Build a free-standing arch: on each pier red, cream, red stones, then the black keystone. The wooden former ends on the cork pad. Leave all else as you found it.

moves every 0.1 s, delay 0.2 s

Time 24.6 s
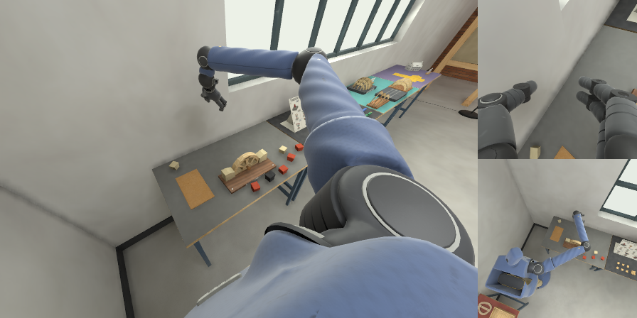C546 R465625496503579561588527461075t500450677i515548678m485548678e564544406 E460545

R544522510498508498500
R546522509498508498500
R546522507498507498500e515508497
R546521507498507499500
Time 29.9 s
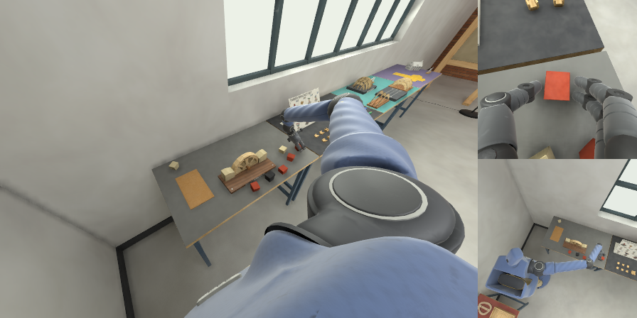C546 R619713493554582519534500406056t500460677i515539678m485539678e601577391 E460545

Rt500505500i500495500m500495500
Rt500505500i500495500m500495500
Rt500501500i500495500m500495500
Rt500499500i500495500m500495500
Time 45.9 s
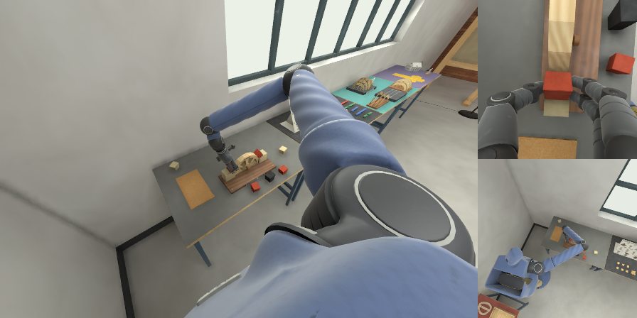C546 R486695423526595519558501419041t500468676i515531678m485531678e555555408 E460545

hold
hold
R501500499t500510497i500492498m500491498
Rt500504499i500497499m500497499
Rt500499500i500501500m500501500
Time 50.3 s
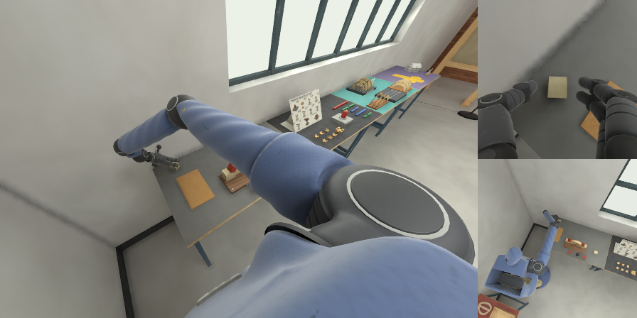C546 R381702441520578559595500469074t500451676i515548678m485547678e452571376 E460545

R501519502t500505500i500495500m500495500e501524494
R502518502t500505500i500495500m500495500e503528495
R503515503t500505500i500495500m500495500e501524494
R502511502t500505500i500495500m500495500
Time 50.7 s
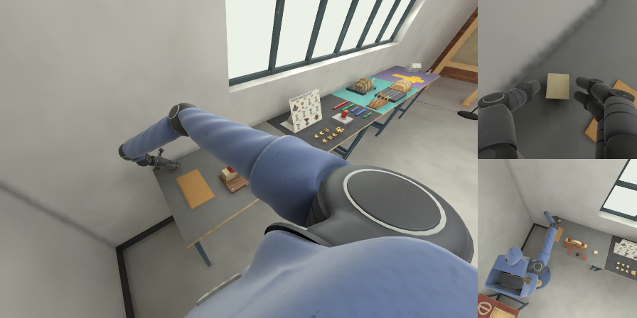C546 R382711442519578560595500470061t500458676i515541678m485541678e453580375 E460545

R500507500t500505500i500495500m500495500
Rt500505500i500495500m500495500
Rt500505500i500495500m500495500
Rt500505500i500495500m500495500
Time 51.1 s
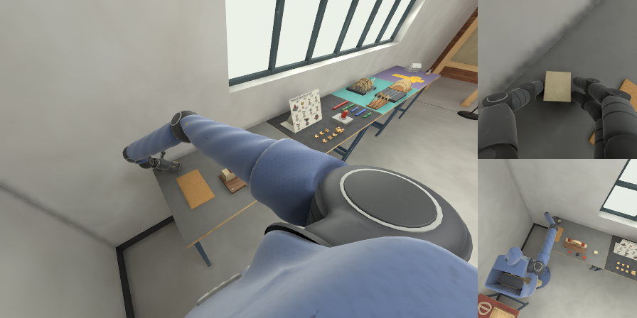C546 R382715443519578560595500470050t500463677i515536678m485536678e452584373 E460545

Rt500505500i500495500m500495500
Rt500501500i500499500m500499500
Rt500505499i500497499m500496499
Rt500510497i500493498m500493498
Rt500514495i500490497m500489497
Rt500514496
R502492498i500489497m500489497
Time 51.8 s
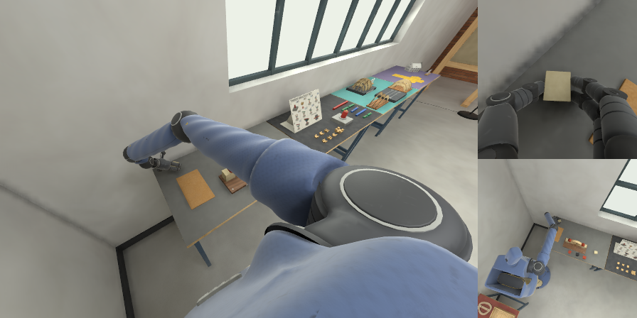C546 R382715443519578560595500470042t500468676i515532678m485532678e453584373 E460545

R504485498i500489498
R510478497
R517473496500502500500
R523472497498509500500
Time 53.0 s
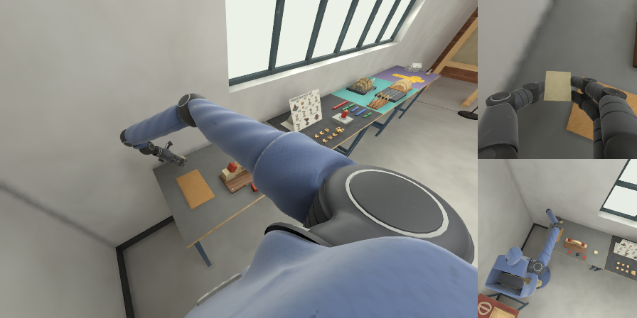C546 R400696441538583542574501432041t500468676i515531678m485532678e459571381 E460545

R515490497498518502500e489492492
R516490497498518502500e491493494
R516489498498518503500e495495498
R516490498498518503500e500498500
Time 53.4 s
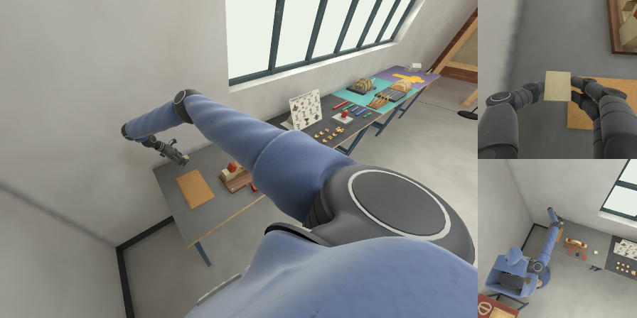C546 R407693440544585527552501415041t500468676i515531678m485532678e457565381 E460545

R517490498499519503500e502499502
R517491497499518503500e503498503
R516490498499518503500e505498504
R517491498499518503500e508501507
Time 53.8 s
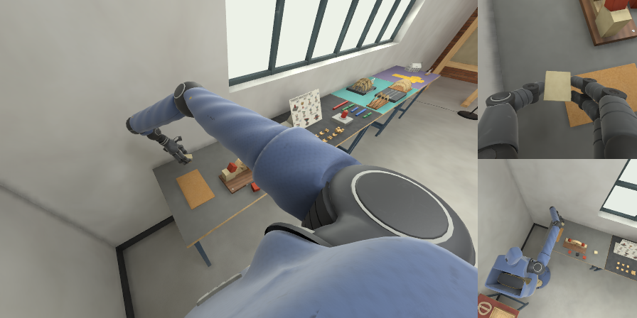C546 R414689439546588513526501403041t500468676i515531678m485532678e461560384 E460545

R518492497499518503500e512500509
R517489497499518503500e515498509
R517491497500518503500e516496509
R518492497500518503500e517492509
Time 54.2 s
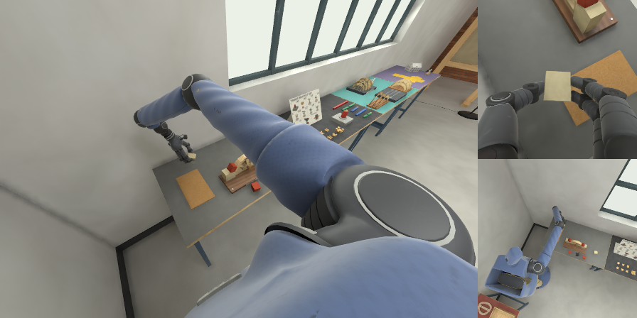C546 R421686438543590500499501400041t500468676i515531678m485532678e469556389 E460545

R517491497500518503500e519490510
R517492497500518503500e521491512
R518491497501518503500e526494513
R518490498501518503500
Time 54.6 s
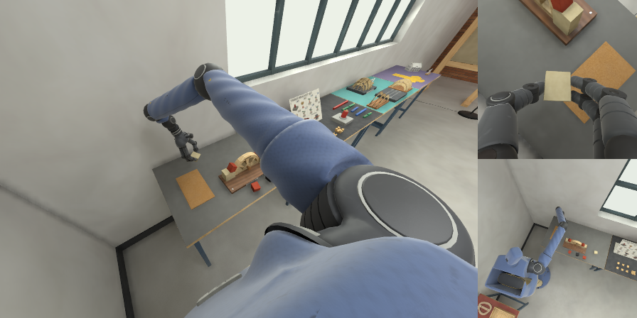C546 R428681437537592489471501404041t500468676i515531678m485532678e480547395 E460545

R518494496501518503500
R518494496501518503500
R517491497501518503500
R518492497502518503500
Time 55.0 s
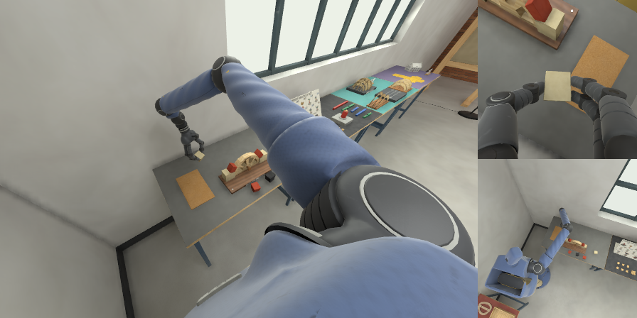C546 R436681436529594482446501416041t500468676i515531678m485532678e497547402 E460545

R518493496502518503500
R518493496502518503500
R517493496502518502500
R517493497502518502500e536502506
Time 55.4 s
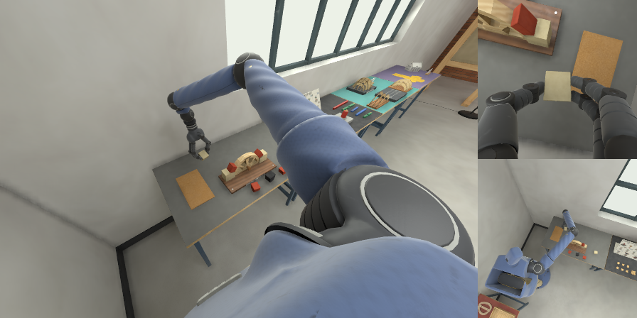C546 R443678435519596479425501434041t500468676i515531678m485532678e516546406 E460545

R517493496502518502500e535502504
R518493496503518502500e537502503
R518494496503518501500
R518494496502518501500
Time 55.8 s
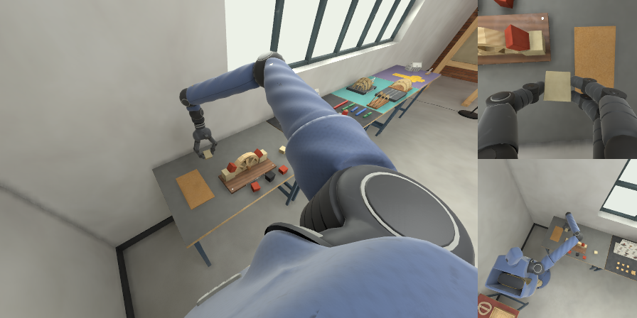C546 R451676434510597479409500458041t500468676i515531678m485532678e534546408 E460545

R518495496502518501500
R517495496503518501500
R517494496503518501500
R518494496503518501500
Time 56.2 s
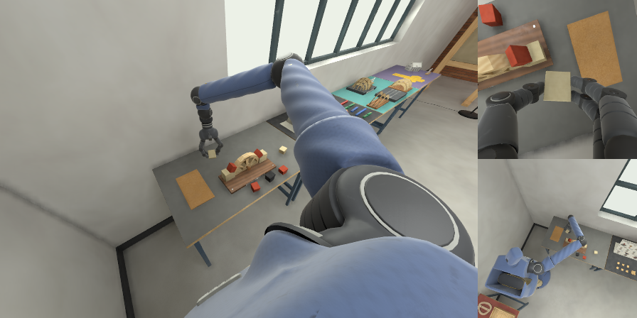C546 R458675433503598481401500485041t500468676i515531678m485532678e550548408 E460545

R518495495503518500500
R517495495503518500500
R517496496503517499500e523500497
R518496496503517499500e522499496
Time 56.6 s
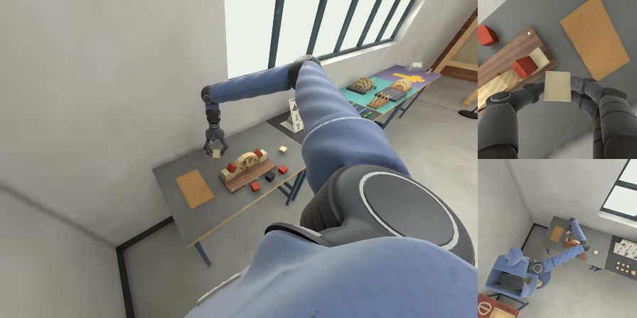C546 R466673432498599486401500513041t500468676i515531678m485532678e564549406 E460545

R517496496503518499500
R518497496503518499500
R517497496503518498500
R517497495503518498500
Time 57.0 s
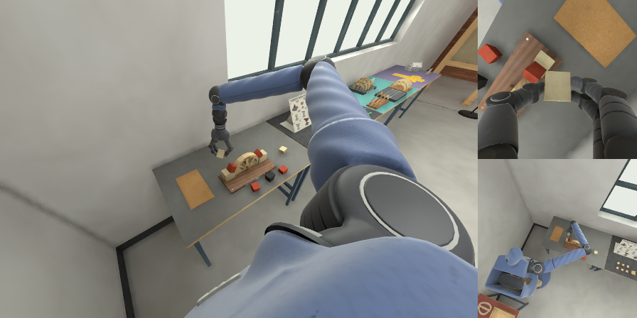C546 R473672431497600492408500539041t500468676i515531678m485532678e574549404 E460545

R517498495502518498500
R518499495502517498500
R519500495503517498500e514500495
R522503495502516497500
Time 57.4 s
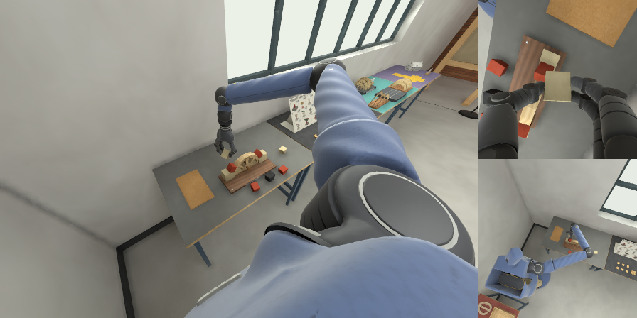C546 R481672430498600497422500563041t500468676i515531678m485532678e582551402 E460545

R523506495502514497500
R520511496501510498500
R513513496501505499500
R507510497500502500500
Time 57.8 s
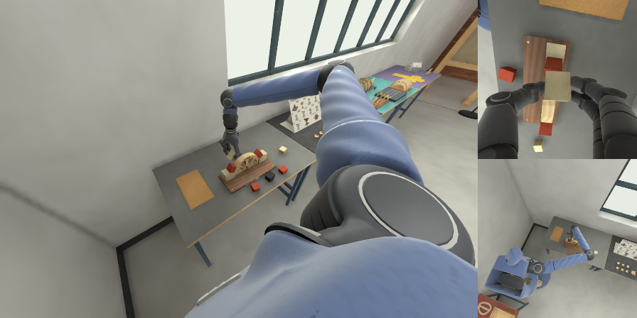C546 R491675428501600501439500579041t500468676i515531678m485532678e588552400 E460545

R502504498
hold
R499498498
hold
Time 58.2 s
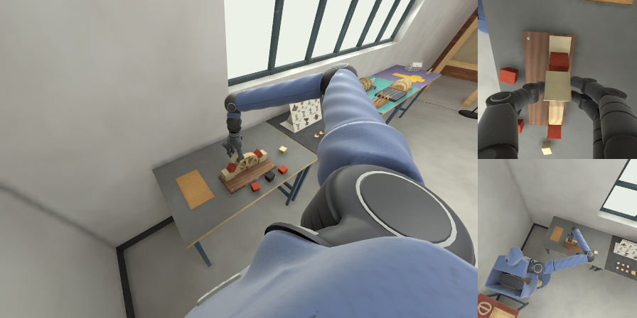C546 R493679428501600500441501581041t500468676i515531678m485532678e589553399 E460545

hold
R499502498501501500500
R498507498
R498509498500500501500
R498510498500500501500
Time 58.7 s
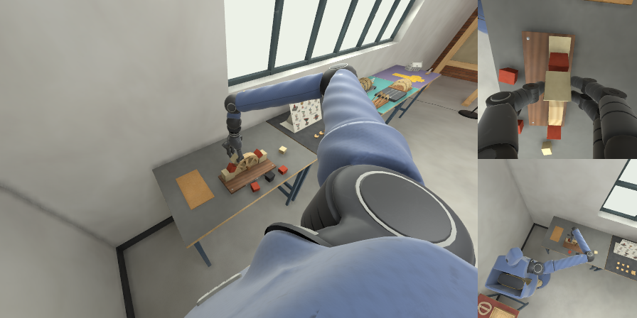C546 R493681428501600501442500582041t500468676i515531678m485532678e588554400 E460545

R499509498
R499507498
R499504498
R500502498
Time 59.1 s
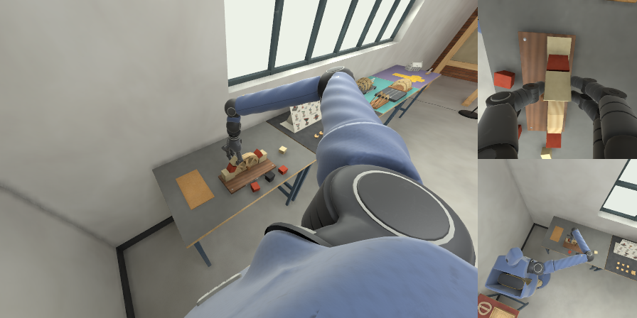C546 R492686427501600501442500582041t500468676i515531678m485532678e587556400 E460545

hold
hold
hold
hold
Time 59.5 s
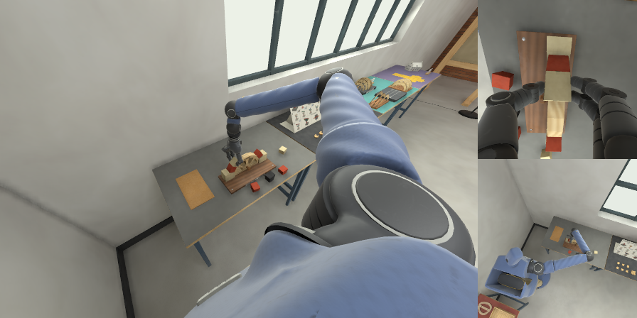C546 R492687427501600501442500582041t500468676i515531678m485532678e587557400 E460545

R499500498t500510498i500491498m500492499
Rt500503499i500497499m500497499
Rt500499500i500501500m500501500
R500499498t500498500i500502500m500502500
R500493499t500497500i500503500m500503500
R501485499t500496500i500504500m500504500
R504475501t500487500i500512500m500512500e507490498
R510469504t500486500i500514500m500513500e512487497
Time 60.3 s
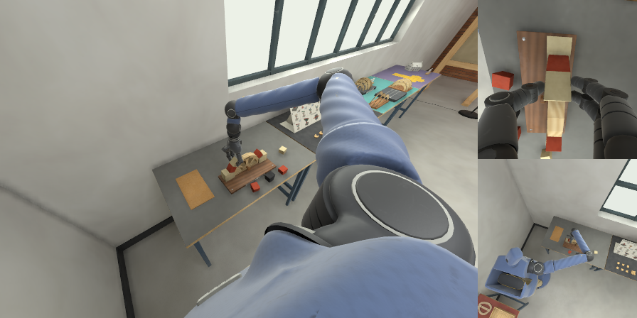C546 R492686428500600501442500582047t500465676i515534678m485534678e588556400 E460545

R519466510502499498500i500511500e515488494
R529468516503498496500e517488493
R536477520504498494500e517492493
R540485523505497493500e515497493
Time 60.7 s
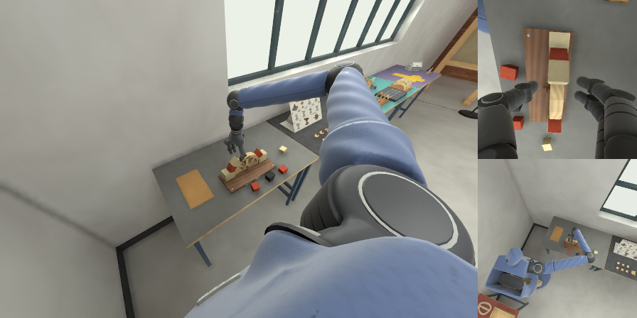C546 R499672431502600503441499581073t500452676i515547678m485547678e595550397 E460545

R542493524505496493500e515498493
R542498523505497492500
R543502523506497492500
R542506524506496493500
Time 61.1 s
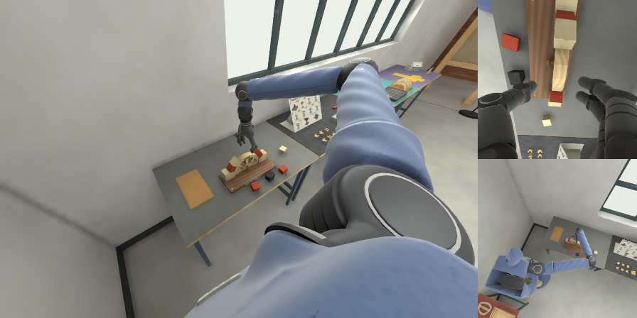C546 R517667442510599510437499578074t500451676i515548678m485548678e602548393 E460545

R542508524506496493500
R542510523507497493500e510504495
R542512523507497493500e510503495
R541513523507496493500
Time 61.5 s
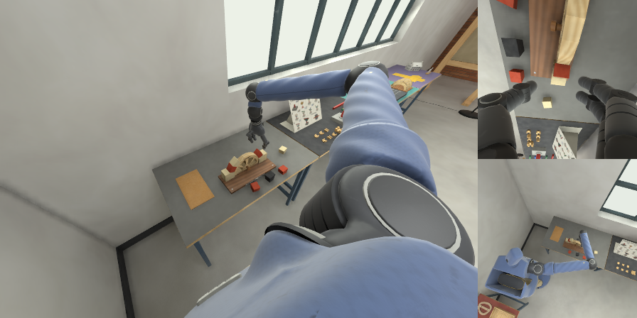C546 R536670454520596518433500574075t500451676i515548678m485548678e609550390 E460545

R540516522507496493500
R541517522507496494500
R540519522507496494500
R539520522507497494500e507507497
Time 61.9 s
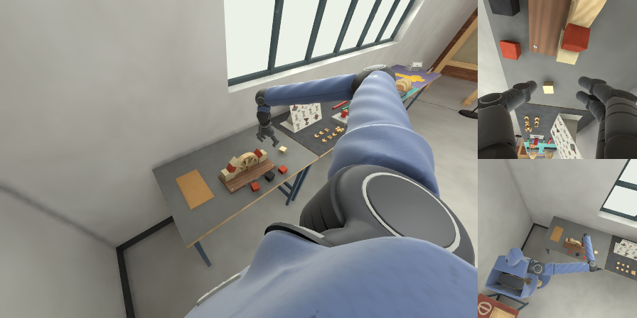C546 R554678465528592528429500571075t500451676i515548678m485548678e614553387 E460545

R538522521508497494500e503506497
R537523520507496494500
R534524518506497496500
R528524515505498497500
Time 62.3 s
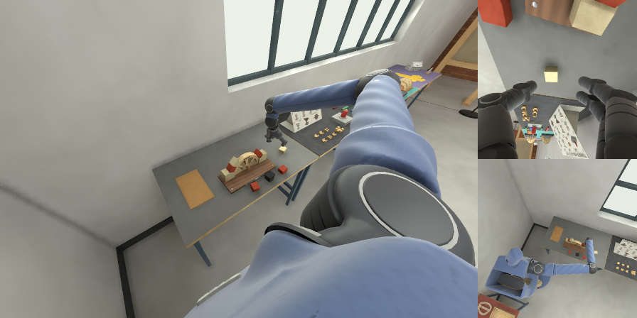C546 R572687475534586538426500567075t500451676i515548678m485548678e616555385 E460545

R520521510
R511517506
R505511502501499500500
R501504499
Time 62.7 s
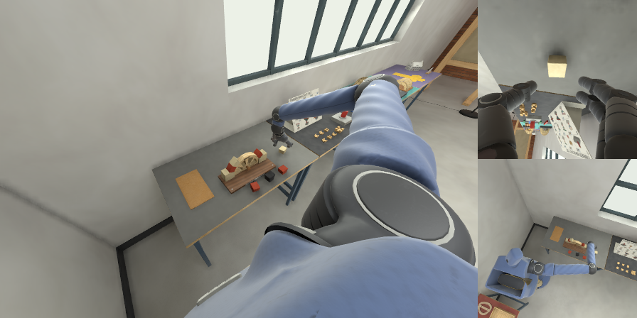C546 R583697482537583542424500565075t500451676i515548678m485548678e616559385 E460545

R500500498
hold
hold
hold
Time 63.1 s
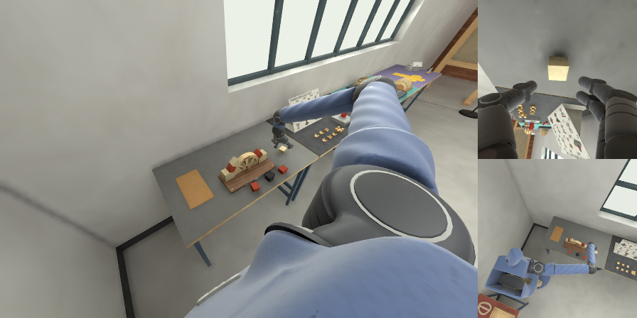C546 R584700482536582543424500565075t500451676i515548678m485548678e616559385 E460545

hold
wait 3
R500505500t500505500i500495500m500495500
R501513501500499500500e492511504
R502519502t500505500i500495500m500495500
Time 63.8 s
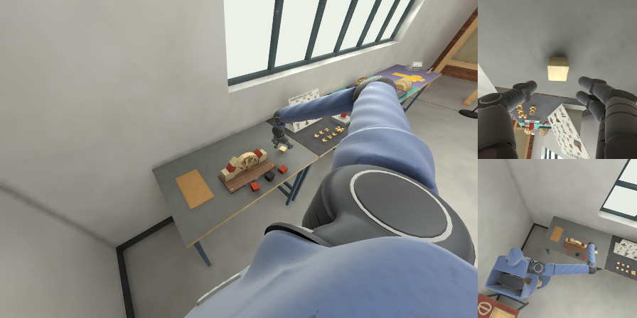C546 R584701482536583543424500565074t500451676i515547678m485547678e615560386 E460545

R503520502t500505500i500495500m500495500
R502518502t500505500i500495500m500495500
R502515501t500505500i500495500m500495500
R502511500t500505500i500495500m500495500
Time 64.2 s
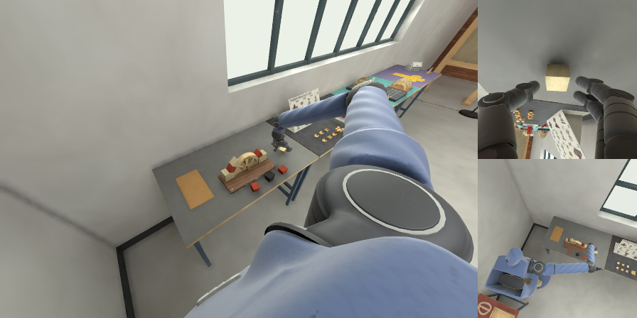C546 R585711484536583543423500564061t500458676i515541678m485541678e612564387 E460545

R500506499t500504500i500495500m500495500
R500502498t500504500i500495500m500495500
Rt500505500i500495500m500495500
R500498499i500495500m500495500
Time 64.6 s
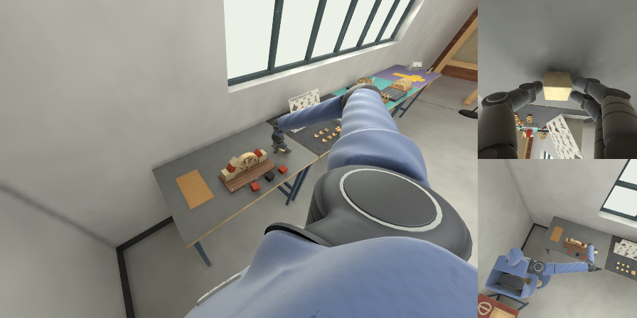C546 R585715484536583543423500564050t500463676i515536678m485535678e610566388 E460545

Rt500504500i500495500m500495500
Rt500499500i500495500m500499500
Rt500502499i500498499m500498499
Rt500508498i500495498m500494498
Rt500514497i500492498m500491498
R500497499t500515497i500491498m500490498
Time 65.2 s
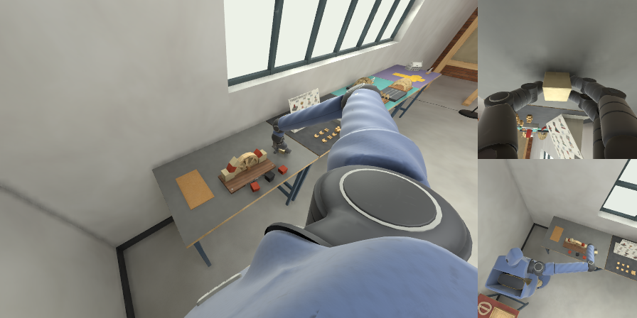C546 R585715484536583544423500564042t500466676i515531678m485531678e610566388 E460545

R499492498i500490498
R498486497i500489497m500489497
R494478495t500513496
R489471493499500500500
R483464490497502502500e504489499
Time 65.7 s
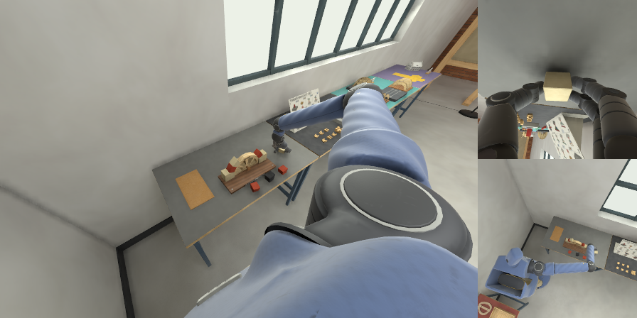C546 R585712484536583544423500564041t500468676i515531678m485531678e612564387 E460545

R477461486494503505500e501487500
R471462484491504508500
R469464483489505509500
R468467482489506509500
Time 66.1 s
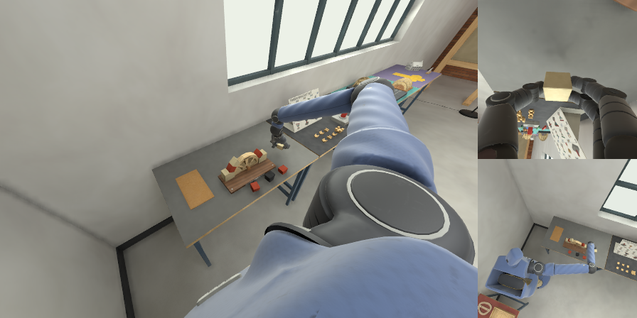C546 R576696479532587538425499566041t500468676i515531678m485531678e616558385 E460545

R466469481489506509500
R464471480489505510500
R463473479489505510500
R463476479490505510500e491495506
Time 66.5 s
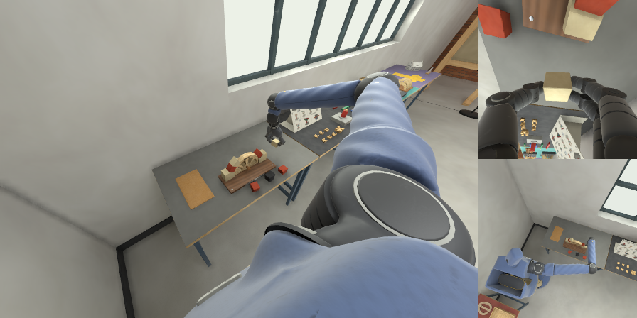C546 R561683471521595521430499572041t500468676i515531678m485531678e616555385 E460545

R461478479490505511500e491493507
R460482477490506511500
R460487477491506511500
R463496478492504510500
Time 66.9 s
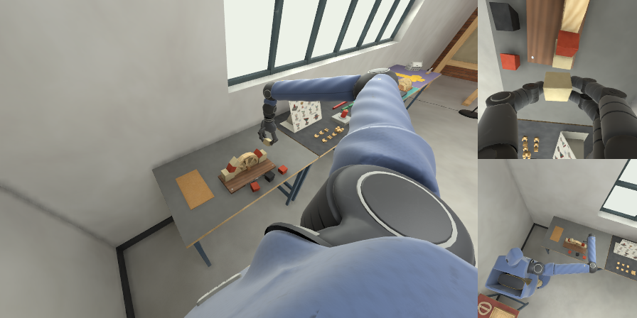C546 R545674462507600506436499577041t500468676i515531678m485531678e613552387 E460545

R468505481493503508500
R478512487495502505500
R488515493498501503500
R496510497
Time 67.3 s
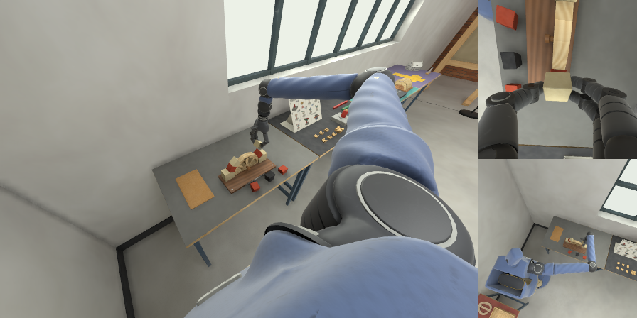C546 R529674454494600496441500581041t500468676i515531678m485531678e611554389 E460545

R499504498
hold
hold
hold
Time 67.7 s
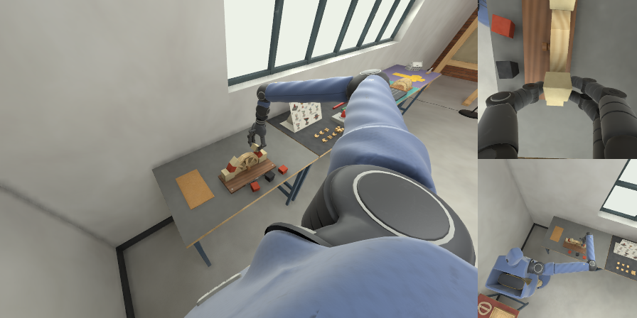C546 R528678453493600495441500581041t500468676i515531678m485531678e610555389 E460545

R500503498
R500508498499501501500
R500510499
R500511499499501501500
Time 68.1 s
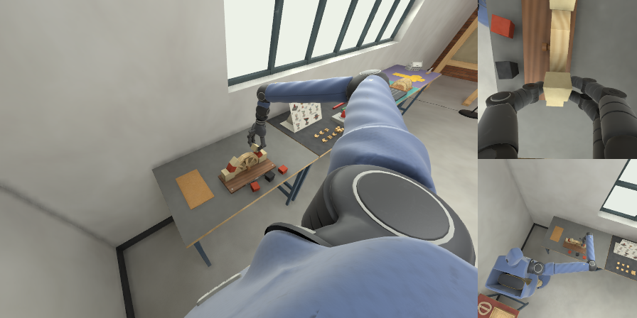C546 R528680453492600494442500581041t500468676i515531678m485531678e610556389 E460545

R500510498e495503502
R500507498e496500501
R500503499
R501502498
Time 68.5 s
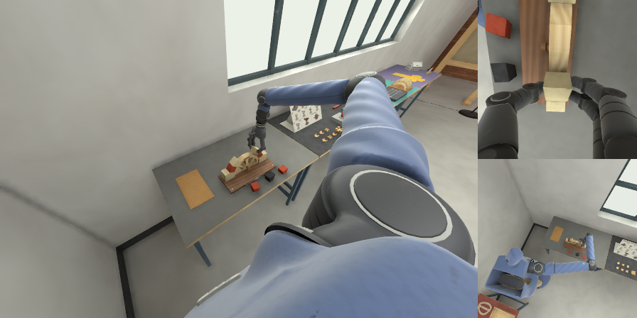C546 R528685453491599493443501582041t500468676i515531678m485531678e609557390 E460545

hold
hold
hold
R500500499t500507498i500494499m500494499
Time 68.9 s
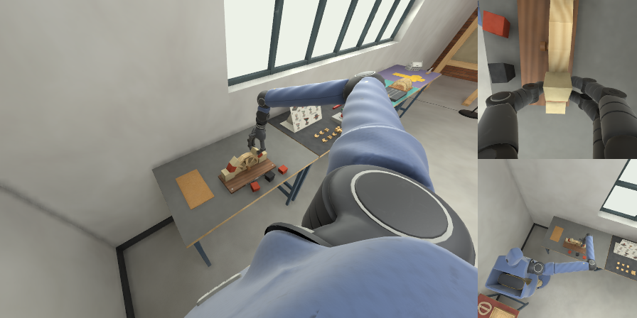C546 R528687453491599493443500582041t500468676i515531678m485531678e609557390 E460545

Rt500499500i500499500m500499500
Rt500499500i500502500m500502500
R501499499t500498500i500503500m500503500
R501493499t500497500i500504500m500504500
R501485498t500492500i500508500m500508500
R501475498t500485500i500514500m500514500
R503467497
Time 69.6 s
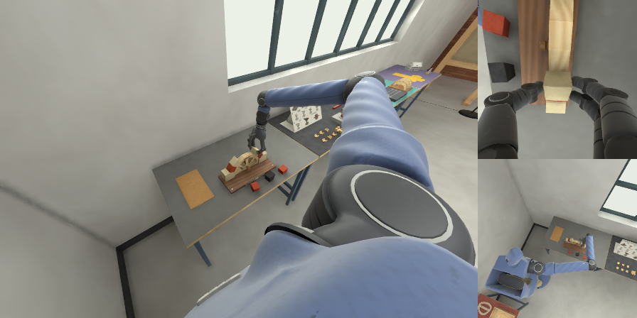C546 R528685453491599493443500582048t500464676i515534678m485535678e610556389 E460545

R507459496502500497500t500492500
R513456493505500493500
R522461488506500491500
R532471484506500490500i500501500
